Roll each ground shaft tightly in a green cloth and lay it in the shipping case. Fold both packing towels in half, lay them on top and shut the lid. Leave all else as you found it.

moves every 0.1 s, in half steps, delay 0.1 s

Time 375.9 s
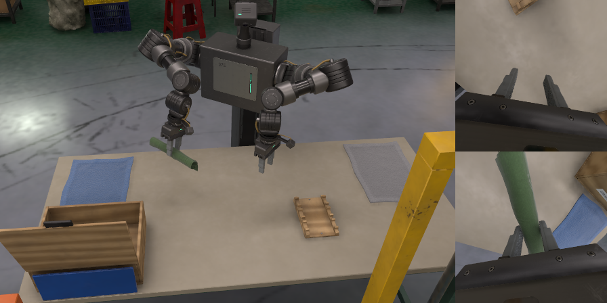C539 R457765583486598486440480423032e439683646 L546768567500600500441500419050e602680588

B501500492
B501500490
B501500488
B502500486
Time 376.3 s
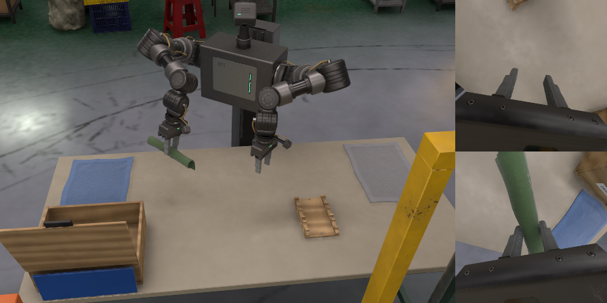C539 R454765584485598486438480424032e437683648 L542768566500600500439500421050e599680586

B502500485
B502500484
B502500484
B502500483
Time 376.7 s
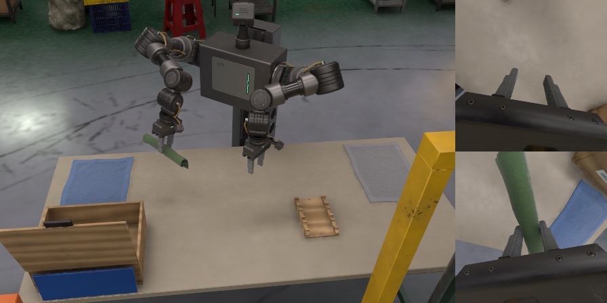C539 R448765587485598487434480427032e434683651 L535768565500600500435500424050e593680583

B502500483
B502500483
B502500484
B502500485
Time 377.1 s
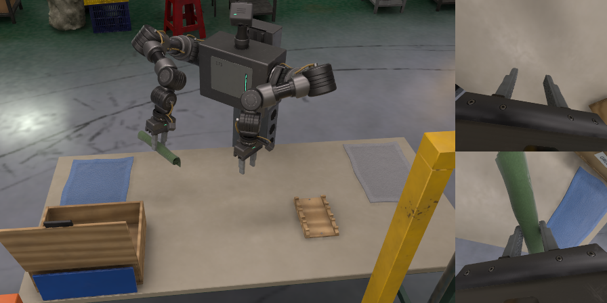C539 R441765591484598487431480431032e431683656 L528768565500600500432500427050e586680579

B502500487
B501500489
B501500491
B501500492
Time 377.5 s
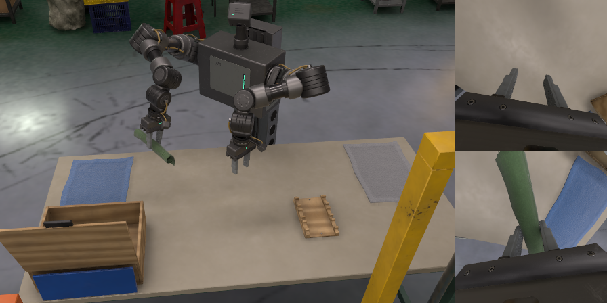C539 R436765594484598488428480433032e428683659 L522768564500600500429500430050e581680576

B501500495
B500500497
hold
B500500498
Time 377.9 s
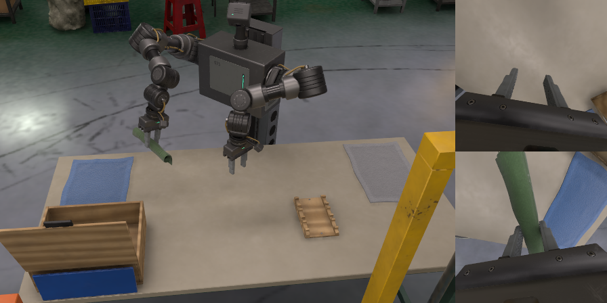C539 R434766595484598488427480434032e427683661 L519768564500600500428500431050e578680575

B501500496
B501500492
B501500490
B501500488
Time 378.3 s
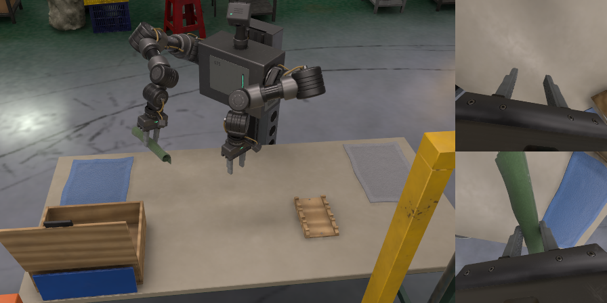C539 R433765596483598489426480436032e427683662 L517768564500600500427500432050e576680574

B502500487
B502500485
B502500484
B502500483
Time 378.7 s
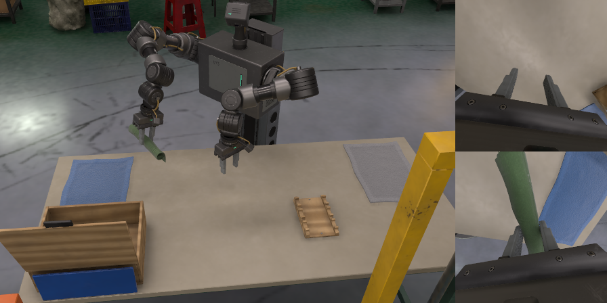C539 R428765600483598489424480439032e425683665 L511768564500600500424500435050e571680572

B502500483
B502500483
B502500484
B502500484
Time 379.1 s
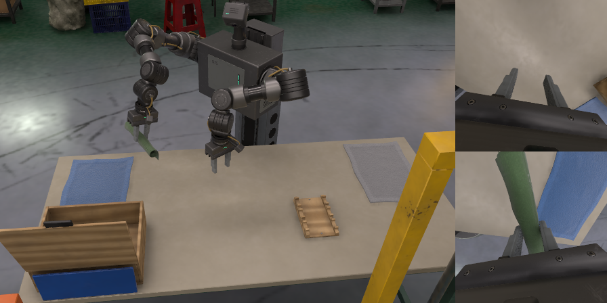C539 R422765605482598490421480443032e422683670 L503768565500600500421500439050e563680570

B502500485
B502500487
B501500489
B501500490
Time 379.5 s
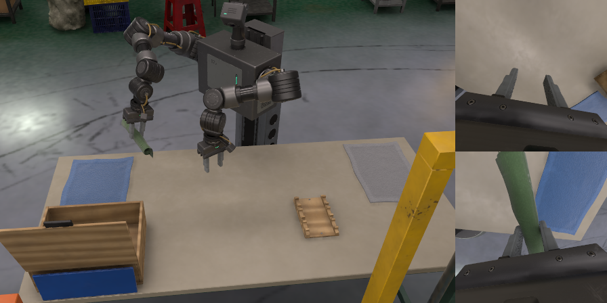C539 R417765609482598491418480446032e420683675 L496768566500600500418500442050e556680568

B501500492
B501500495
hold
B500500499
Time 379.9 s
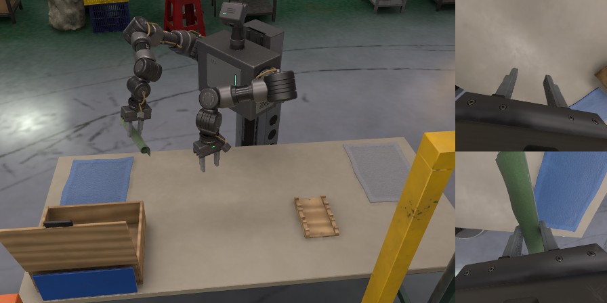C539 R414765611482598491417480448032e419683677 L493768566500600500417500444050e553680567

B500500498
B500500495
B501500492
B501500490
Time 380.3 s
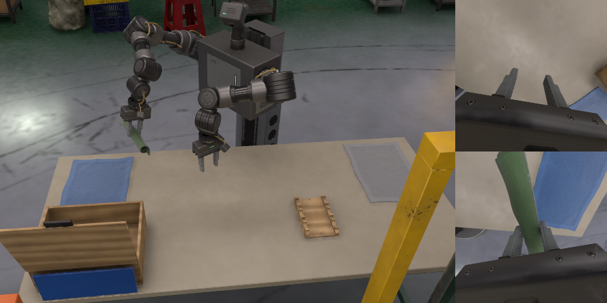C539 R414765612482598491417480449032e419683678 L492768566500600500417500445050e552680567

B502500488
B502500487
B502500485
B502500484
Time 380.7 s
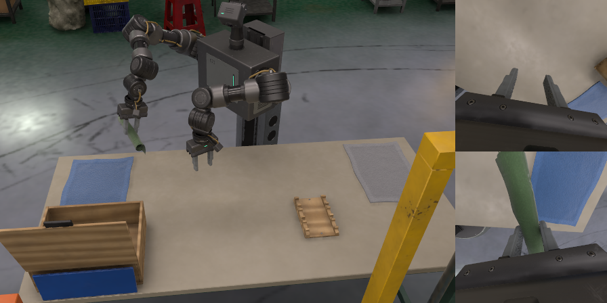C539 R410765616481598492415480452032e417683681 L486768567500600500415500448050e546680565

B502500483
B502500483
B502500483
B502500484
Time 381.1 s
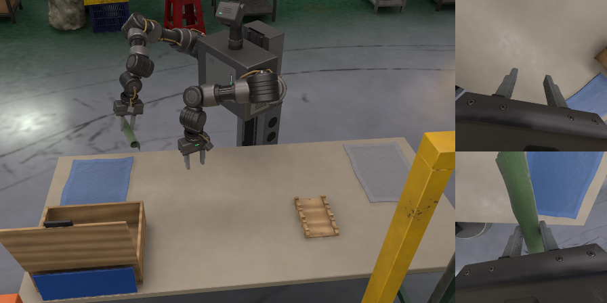C539 R404765622481598493412480456032e415683686 L478768569500600500412500452050e539680564

B502500484
B502500485
B501500487
B501500489
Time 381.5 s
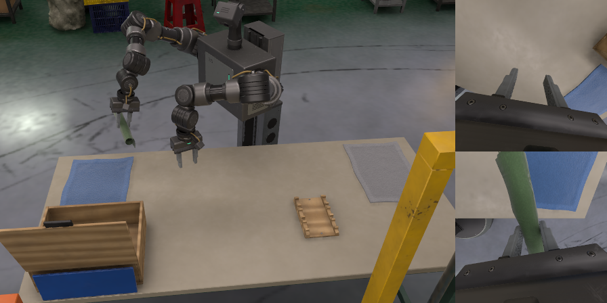C539 R400765627481598494411480460032e414683691 L471768571500600500410500456050e531680563

B501500490
B501500493
B501500495
hold
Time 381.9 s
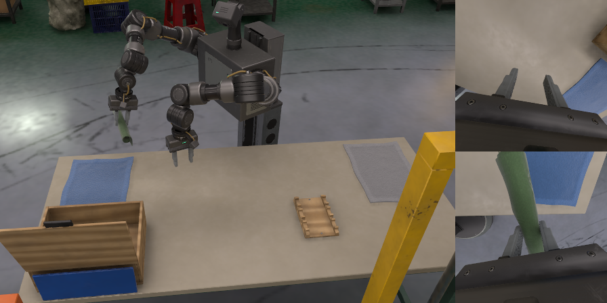C539 R398765630481598494409480463032e413683694 L468768572500600500409500459050e527680563

B500500498
B500500494
B501500488
B502500483
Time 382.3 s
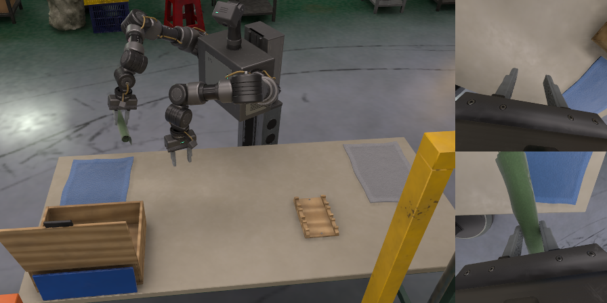C539 R397765632480598495409480464032e413683695 L466768573500600500408500460050e525680563

B503500479
R499494503 B503500476
B503500475
L501498502 B503500475
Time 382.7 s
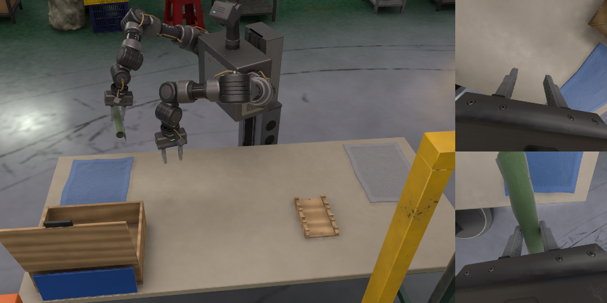C539 R391766640480598496407480470032e412683702 L456768577500600500406500466050e515680563

B503500476
B503500479
B502500484
B501500489
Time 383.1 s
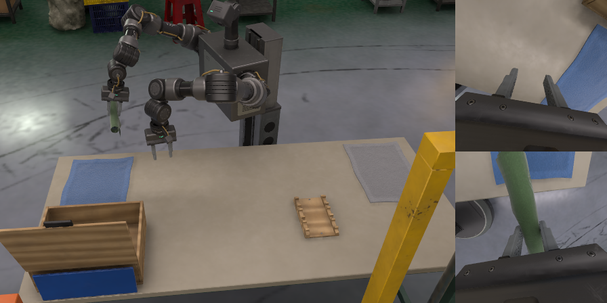C539 R386766649480598497405480476032e411683709 L446768581500600500404500473050e504680563

L504498500 B501500494
R504490500
B502500500
B503500501
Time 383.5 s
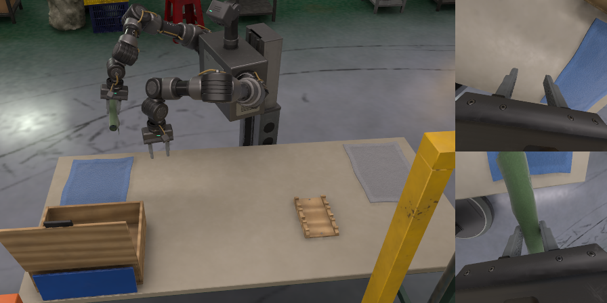C539 R385765651480598498405480478032e410683712 L444768582500600500403500474050e501680564

B505500501
B506500500
R503494501 B508500500
B509500500
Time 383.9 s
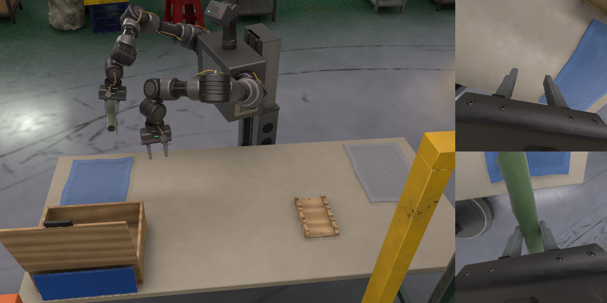C539 R383765649480598498405480478032e409683710 L442768581500600500403500474050e499680563

B509500500
B510500500
B510500500
B510500500
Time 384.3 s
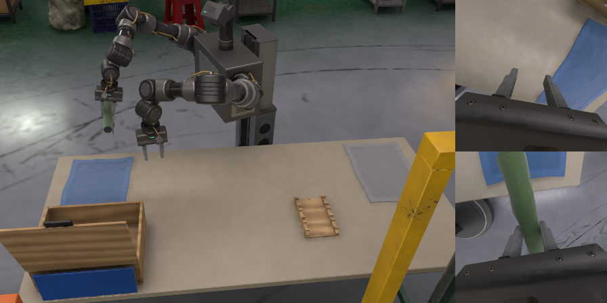C539 R379765648480598498405480478032e405683709 L438768579500600500403500474050e496680561

B510500500
B510500500
B509500500
B508500500
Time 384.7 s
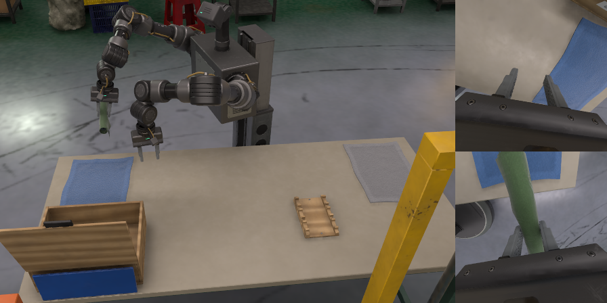C539 R375766646480598498405480478032e401683707 L435768578500600500403500474050e492680559

B506500500
B505500500
L504498502 B504500500
hold
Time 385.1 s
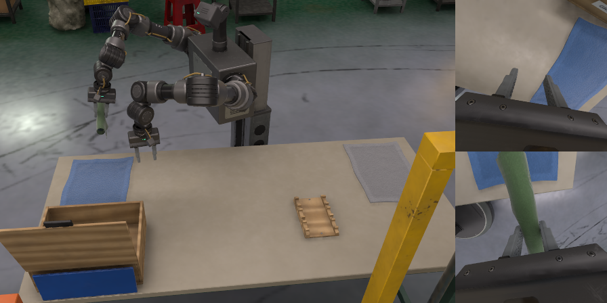C539 R373765645480598498405480478032e398683706 L432768577500600500403500474050e489680558

hold
B501500500
B503500500
B505500500
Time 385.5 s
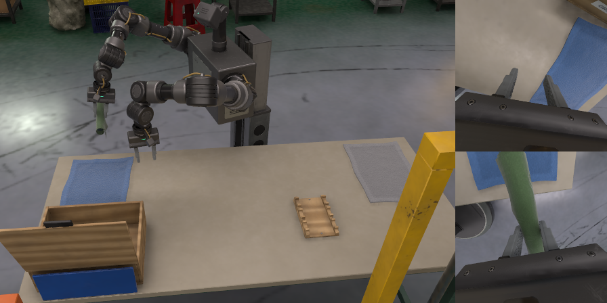C539 R372765645480598498405480478032e398683705 L432768576500600500403500474050e488680558

B506500500
B507500500
B508500500
B509500500
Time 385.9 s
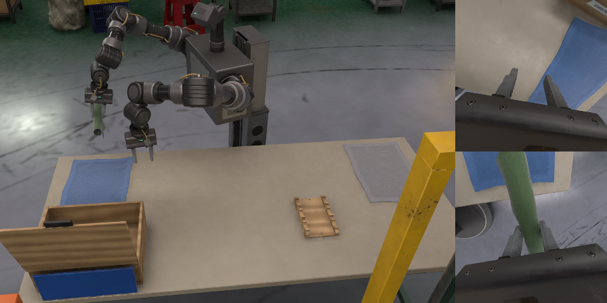C539 R370766643480598498405480478032e396683704 L429768575500600500403500474050e486680557

B510500500
B511500499
B510500499
B510500500
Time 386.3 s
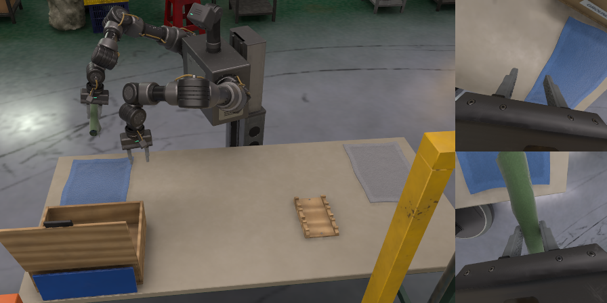C539 R366765642480598498405480478032e392683703 L425768573500600500403500474050e482680555

B509500500
B509500500
B508500500
B507500500
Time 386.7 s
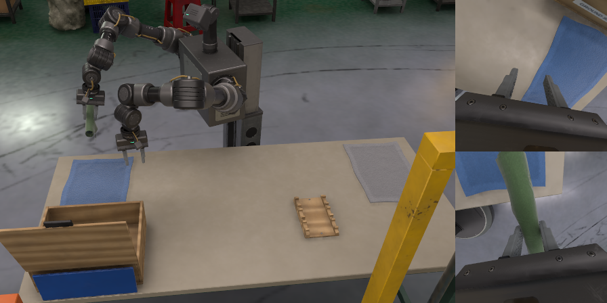C539 R362765640480598498405480478032e388683701 L422768572500600500403500474050e478680553

B505500500
B503500500
hold
B501500500
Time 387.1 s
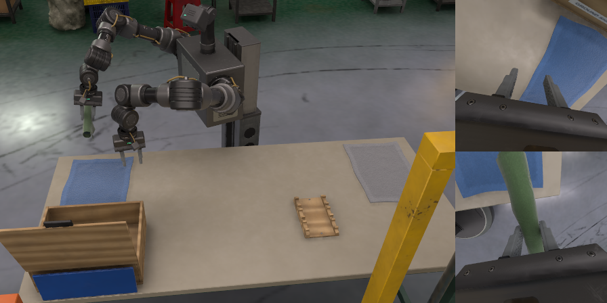C539 R360766639480598498405480478032e386683700 L420768571500600500403500474050e476680552

B502500500
B504500500
B505500500
B507500500
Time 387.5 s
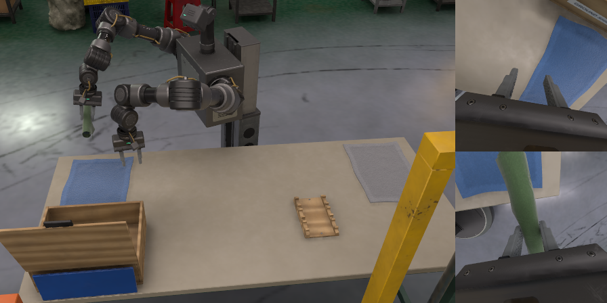C539 R359765639480598498405480478032e385683700 L419768571500600500403500474050e476680552

B508500500
B509500500
B510500500
B511500500
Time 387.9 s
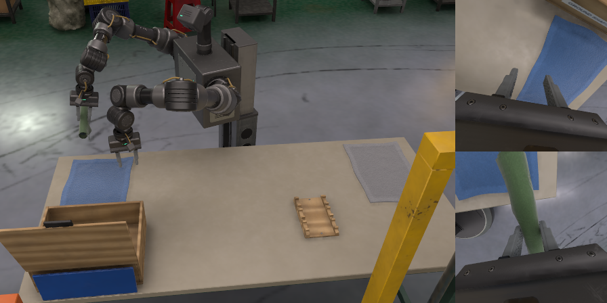C539 R356765637480598498405480478032e382683698 L416768569500600500403500474050e473680550

B510500500
B509500500
B508500500
B507500500
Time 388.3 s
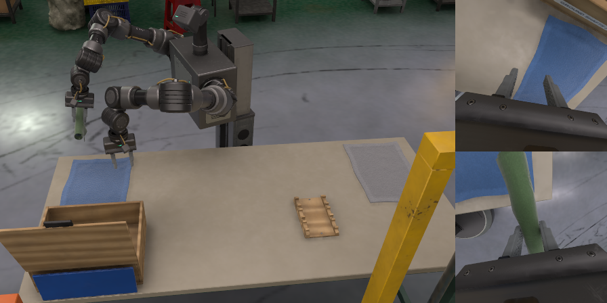C539 R352766635480598498405480478032e378683697 L412768567500600500403500474050e469680549

B506500500
B504500500
hold
B501500502
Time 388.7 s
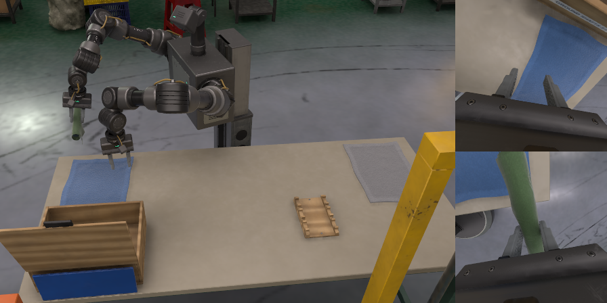C539 R350766634480598498405480478032e376683695 L409768566500600500403500474050e466680547

B502500509
B503500518
B504500528
R502492496 L503500498 B506500536
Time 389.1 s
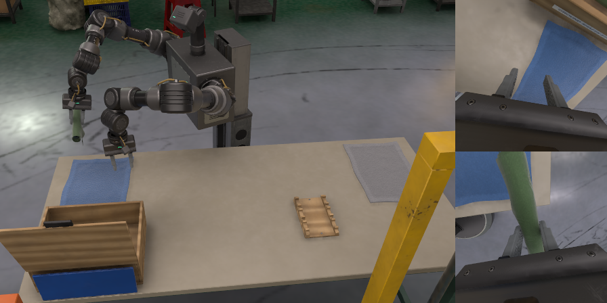C539 R351765629480598497405480474032e375683692 L413768563500600500404500471050e469680547

R505492497 B508500544
L504498500 B509500551
B510500557
L504500500 B511501564
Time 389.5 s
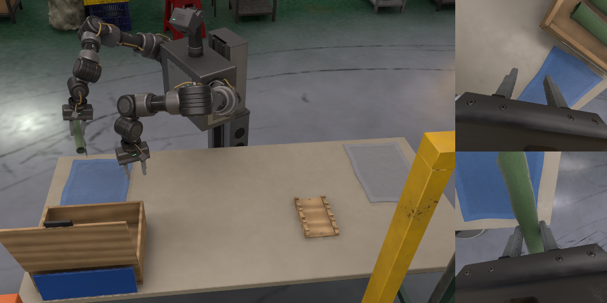C539 R358766609481598494410480462032e373683676 L428768552500600500409500458050e485680544

B512501570
R503492498 B512501573
R504492500 B513501577
B514501580
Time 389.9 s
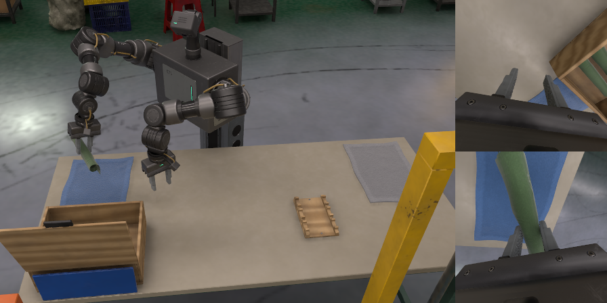C539 R373766579482598490420480443032e373683650 L454769539500600500420500439050e510680543

B514501581
L503498501 B514501582
R503492501498498501500 B514501581
B513501580
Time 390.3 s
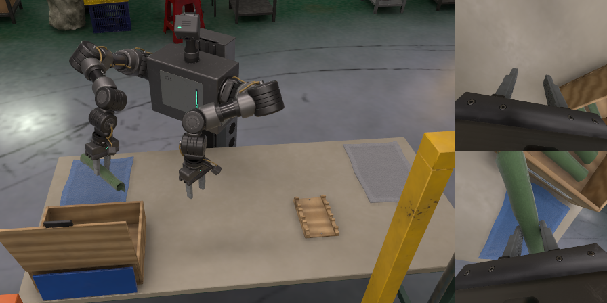C539 R398766551485598486436480425032e381683619 L486768532500600500438500422050e539680549

B513501578
R500490504 B513501574
L499498503 B512501570
B511501564
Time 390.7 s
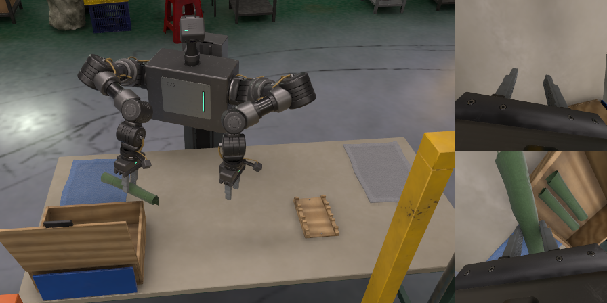C539 R427765530489598483456479413032e395683592 L518768532500600500457500410050e566680562

B510501557
R499492506 B509501552
B507501544
R498492504 L497498502 B506501536
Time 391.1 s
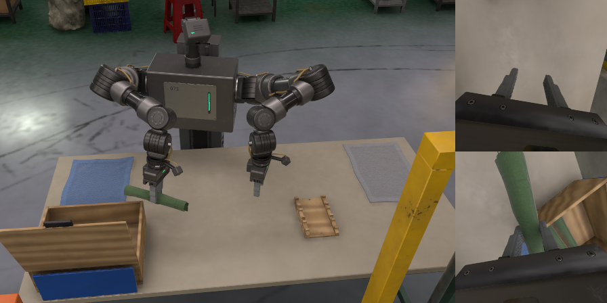C539 R451765520492598481472479406032e410683575 L540768537500600500473500404050e583680575

B505501527
R497492502 B503501518
B501501510
R495492503500502500500 L497498502
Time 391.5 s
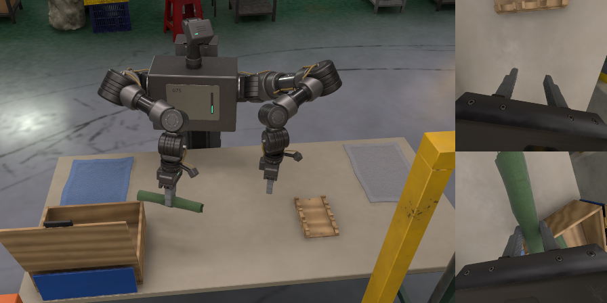C539 R462765517493598480479479404032e417683567 L549769540500600500481500402050e590680583

hold
hold
R501494502
hold
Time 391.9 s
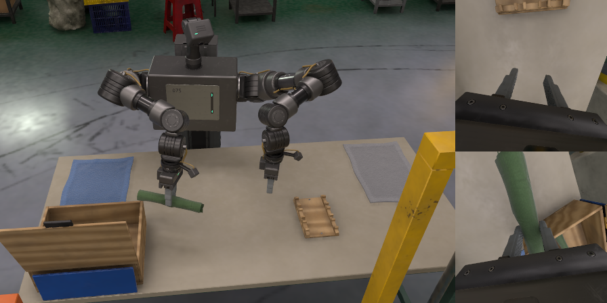C539 R461765517493598481478480405032e418683567 L549768541500600500481500402050e591680583

hold
hold
hold
R494492499 B500500500
R488492496500498500500
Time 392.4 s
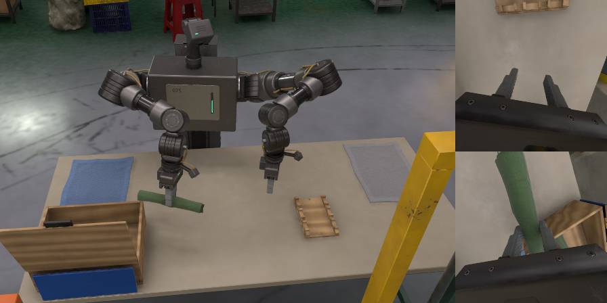C539 R462765517493598481478480405032e418683567 L549768541500600500481500402050e591680583

R479492490498496501500
R473494487497496499500
R464492480497494499500
R454492477499492498500
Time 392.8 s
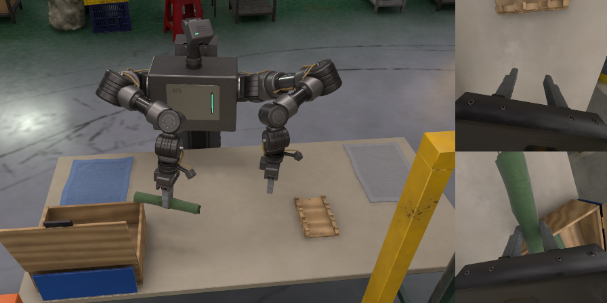C539 R458765515493598480480479404032e416683566 L549768541500600500481500402050e591680583

R446492471497492499500
R438492466497490499500
R433492462497490499500
R432492460497488499500
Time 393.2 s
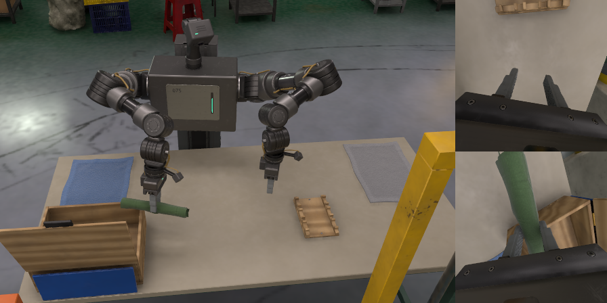C539 R448765509495598479485478404032e408684566 L549768541500600500481500402050e591680583

R429492460496488500500
R429492460496488500500e462502503
R428492461497488499500e464502504
R429490460496488498500e464510499
